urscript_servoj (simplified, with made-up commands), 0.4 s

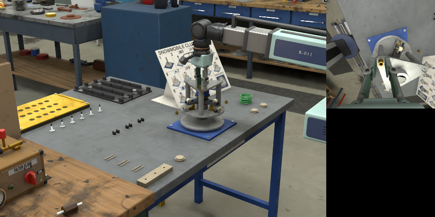R joints -7 95 69 69 0 -95 110, 641 68 216, 0 0 -100, 97 -23 0, 20. Torso joints 701. Base. Camera -333 1516 795, 59 -72 -36, -78 -62 -2
servoj([-0.1155, 1.6583, 0.069, 0.069, -0.0037, -1.6590, 1.9148])
rq_move(201)
set_torso([0.701])
set_base([0.000, 0.000, 0.0000])

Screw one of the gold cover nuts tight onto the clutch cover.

servoj([-0.1150, 1.6584, 0.068, 0.069, -0.0020, -1.6549, 0.7730])
